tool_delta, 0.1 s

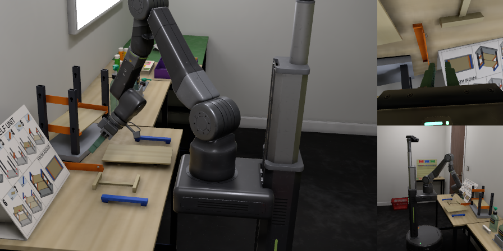R -320 789 1702, -64 74 -20, 5 -22 -97, 20. Base. Camera 1669, 1 37 93, 100 -3 0

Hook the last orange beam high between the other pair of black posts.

R485505510497517503500 B500500500
